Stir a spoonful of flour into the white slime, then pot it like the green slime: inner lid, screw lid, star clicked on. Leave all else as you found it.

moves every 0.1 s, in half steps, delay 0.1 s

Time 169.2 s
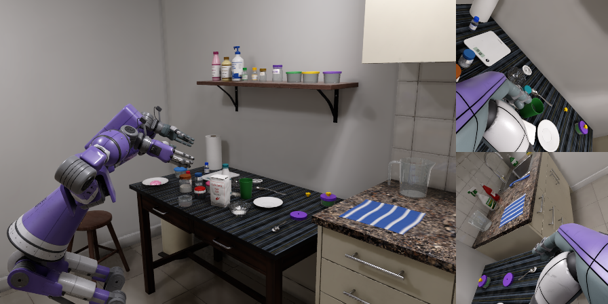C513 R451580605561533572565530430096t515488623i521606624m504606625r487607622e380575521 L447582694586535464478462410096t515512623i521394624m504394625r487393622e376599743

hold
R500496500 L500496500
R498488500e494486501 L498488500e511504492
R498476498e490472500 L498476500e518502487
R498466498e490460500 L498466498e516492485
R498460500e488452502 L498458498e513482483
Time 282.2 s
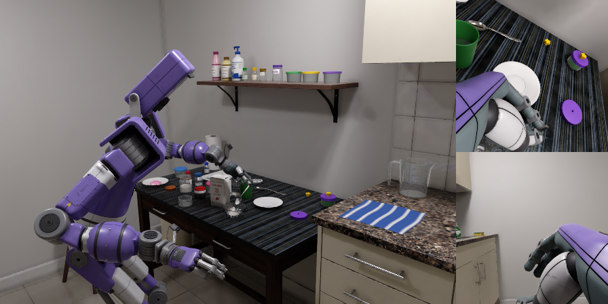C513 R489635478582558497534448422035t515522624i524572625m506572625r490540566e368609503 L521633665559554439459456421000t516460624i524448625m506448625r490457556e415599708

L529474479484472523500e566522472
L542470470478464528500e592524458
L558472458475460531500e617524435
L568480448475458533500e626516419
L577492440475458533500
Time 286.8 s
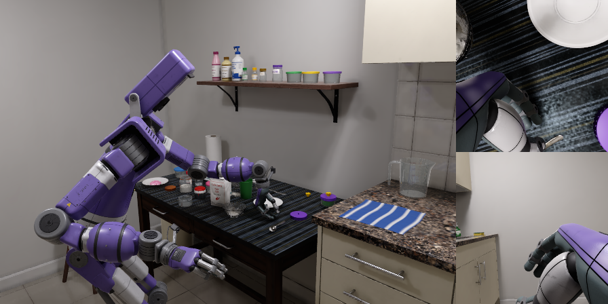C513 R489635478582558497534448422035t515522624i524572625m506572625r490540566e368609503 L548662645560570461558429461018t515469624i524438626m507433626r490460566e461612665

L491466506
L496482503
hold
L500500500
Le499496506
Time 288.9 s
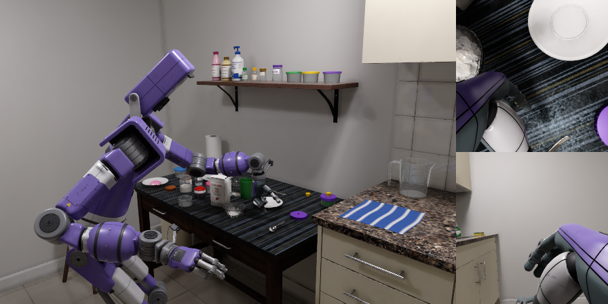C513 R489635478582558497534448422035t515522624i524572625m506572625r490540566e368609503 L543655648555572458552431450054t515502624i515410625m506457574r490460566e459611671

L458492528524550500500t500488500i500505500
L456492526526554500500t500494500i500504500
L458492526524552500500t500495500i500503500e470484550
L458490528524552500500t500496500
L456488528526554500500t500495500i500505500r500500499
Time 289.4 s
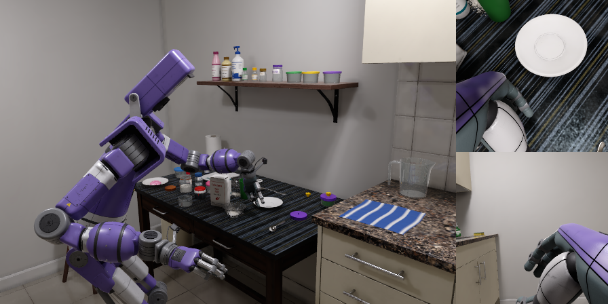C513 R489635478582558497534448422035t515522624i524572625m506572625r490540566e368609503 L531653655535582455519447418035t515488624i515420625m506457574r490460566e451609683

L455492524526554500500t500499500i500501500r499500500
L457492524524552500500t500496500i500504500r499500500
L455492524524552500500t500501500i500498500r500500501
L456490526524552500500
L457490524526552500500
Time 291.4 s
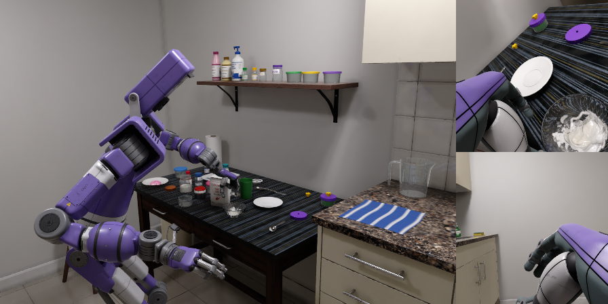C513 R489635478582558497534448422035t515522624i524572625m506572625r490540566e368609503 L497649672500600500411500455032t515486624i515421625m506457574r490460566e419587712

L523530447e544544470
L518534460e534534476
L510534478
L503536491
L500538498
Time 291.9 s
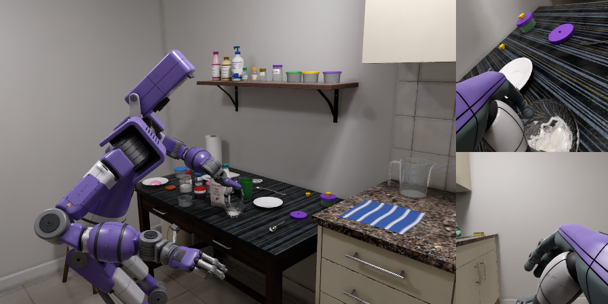C513 R489635478582558497534448422035t515522624i524572625m506572625r490540566e368609503 L502657662500600500411500455032t515486624i515421625m506457574r490460566e428598706

L500534500
L500530500
L500518500
hold
hold
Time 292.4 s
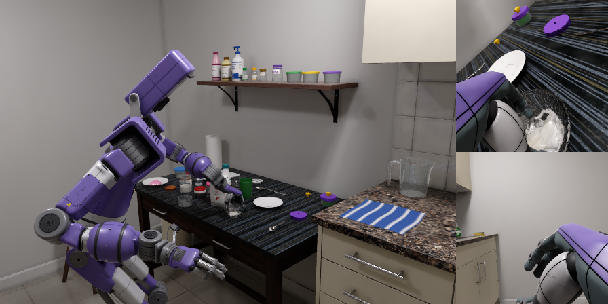C513 R489635478582558497534448422035t515522624i524572625m506572625r490540566e368609503 L502665662500600500411500455032t515485624i515421625m506457574r490460566e427601704

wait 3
L498502500t500495500i500504500
L498506498i500505500
L500506498t500495500i500505500
L500504500t500496500i500505500
L500504500t500496500i500505500
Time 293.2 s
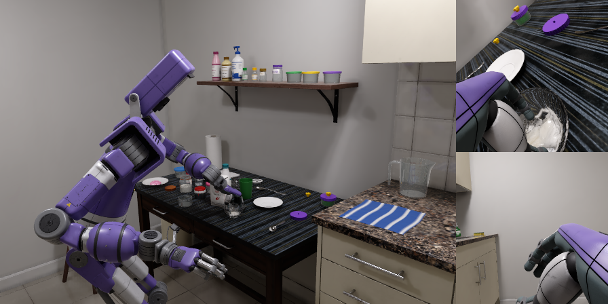C513 R489635478582558497534448422035t515522624i524572625m506572625r490540566e368609503 L502665662500600500411500455025t515481624i515425625m506457574r490460566e427602704

L498504500t500496500i500505500
L498504498t500496500i500505500
Lt500496500i500505500
L500504500t500496500i500506500
L500504500t500496500i500506500
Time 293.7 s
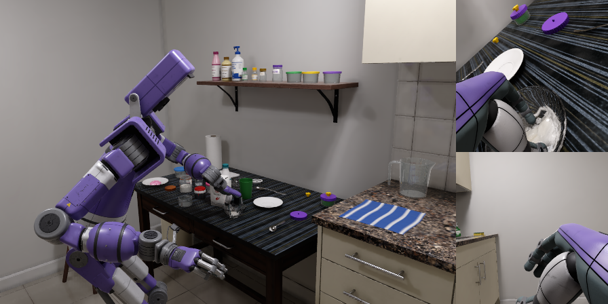C513 R489635478582558497534448422035t515522624i524572625m506572625r490540566e368609503 L501666662500600500411500455016t515475624i515432626m506457574r490460566e427602704

L500504500t500495500i500506500
L498504500t500495500i501506500
Lt500495500i501506500
Lt500495500i501507500
L500502500t500494500i501507500
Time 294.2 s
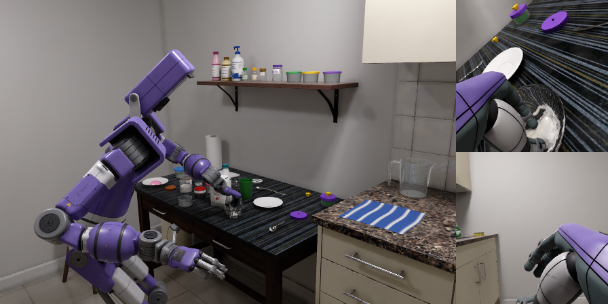C513 R489635478582558497534448422035t515522624i524572625m506572625r490540566e368609503 L501667661500600500411500455007t515470625i516440626m506457574r490460566e427602704

Lt500494499i501508499
Lt500493499i501509498
Lt500493499i501509497
Li501507498
Lt500496499i500505499
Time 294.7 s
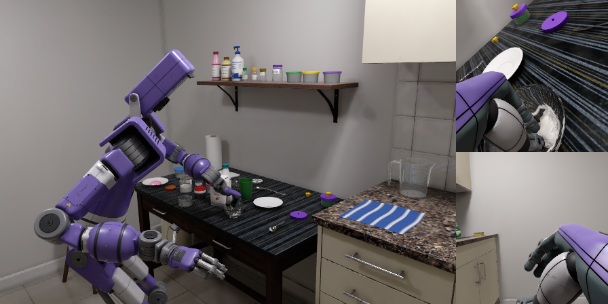C513 R489635478582558497534448422035t515522624i524572625m506572625r490540566e368609503 L501667661500600500411500455000t515466625i517447626m506457574r490460566e427602704

Lt501491497i501508497m500500499r500500498
L500502500t501487496i502513495m500500497r500500497
Lt501485496i502513495
Lt501484495i502513495m500500497r500500497
Lm500500497r500500497e491514493
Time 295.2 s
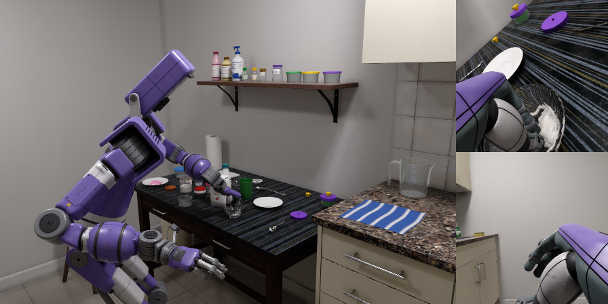C513 R489635478582558497534448422035t515522624i524572625m506572625r490540566e368609503 L501667661500600500411500455000t515465625i517451625m506457572r490460564e427602704

Lm500500497e477532486
Lm500500497r500500497e470542479
Lm500500497e469546475
Lm500500497r500499497e469550471
L500502498m500500497r500499497e470550465
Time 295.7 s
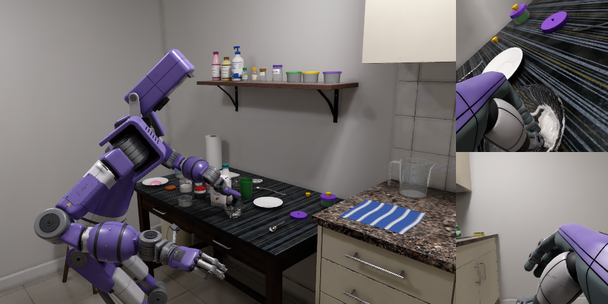C513 R489635478582558497534448422035t515522624i524572625m506572625r490540566e368609503 L501667661500600500411500455000t515464625i517451625m506457567r490460560e421610700

Le468550459
Lm500499498r500499498e470552454
Le471552448
Lm500499499r500498499e472548444
L500502500e481532461
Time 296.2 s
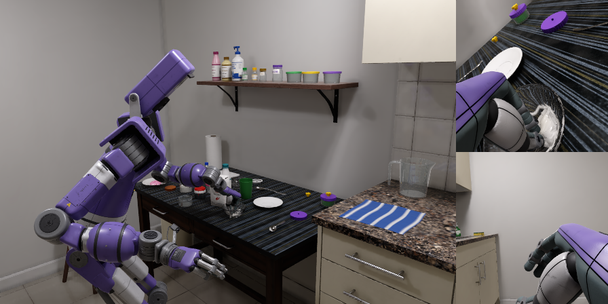C513 R489635478582558497534448422035t515522624i524572625m506572625r490540566e368609503 L501667661500600500411500455000t515464625i517451625m506456563r490458556e413624688

Le493512485
L500502500
hold
hold
L500482500
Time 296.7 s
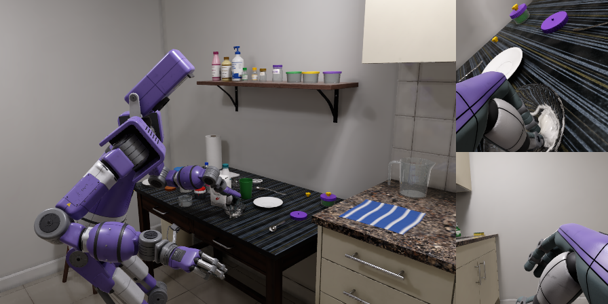C513 R489635478582558497534448422035t515522624i524572625m506572625r490540566e368609503 L501667661500600500411500455000t515464625i517451625m506455563r490457555e411628683

L500462500
L500444500
L500436500
L502434500
L500434502
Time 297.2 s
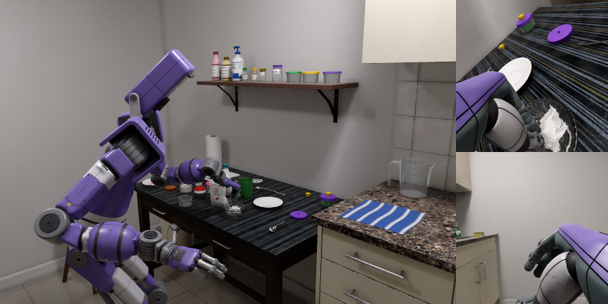C513 R489635478582558497534448422035t515522624i524572625m506572625r490540566e368609503 L501654661500600500411500455000t515464625i517451625m506455563r490457555e414626685

L493436505500504500500
L484440511500508500500
L464458525500516502500
L446478538500526502500
L435488544498530500500
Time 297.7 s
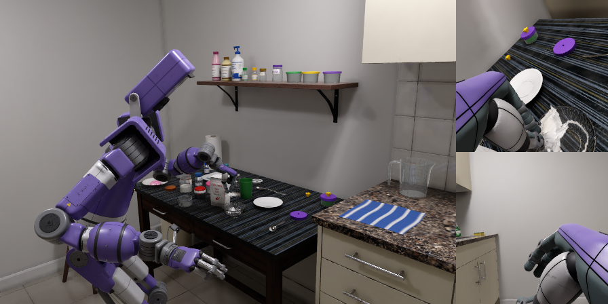C513 R489635478582558497534448422035t515522624i524572625m506572625r490540566e368609503 L495640665500600500407500464000t515464625i517451625m506455563r490457555e414621691

L431490545498532500500
L431490545500534500500
L430492543500534500500
L431492545500534500500
L433492546500532500500
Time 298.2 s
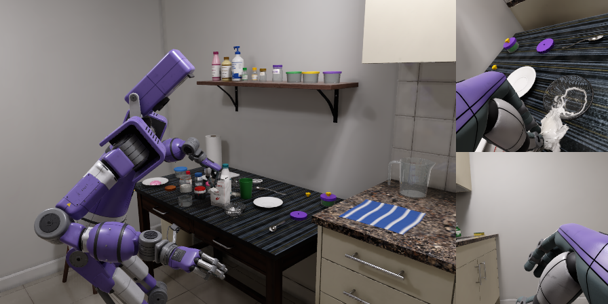C513 R489635478582558497534448422035t515522624i524572625m506572625r490540566e368609503 L476637677500600500400500494000t515464625i517451625m506455563r490457555e385604703

L429492549500532502500
L427492549500532502500
L429490549500534502500
L431490546502534500500
L427492549502534500500
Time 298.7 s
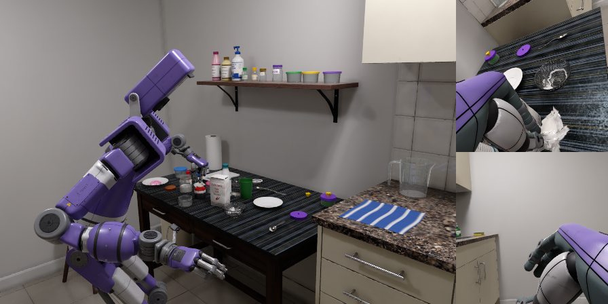C513 R489635478582558497534448422035t515522624i524572625m506572625r490540566e368609503 L457635690500600500403500525000t515464625i517451625m506455563r490457555e363597696

L429492547500534502500
L434492542500532502500
L445494536500528502500
L460496527500520502500
L474498517500512502500
